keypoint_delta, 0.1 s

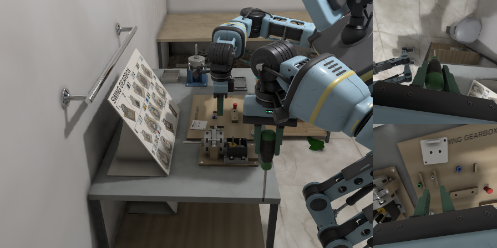R 97 637 1166, 0 100 0, 7 0 100, 23. L 166 484 701, 1 100 0, -98 1 21, 31. Base. Camera 721, -2 51 86, 100 3 0

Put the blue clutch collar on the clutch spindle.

R491509547500500500500500500 L500500500531499494469500507 B500500500
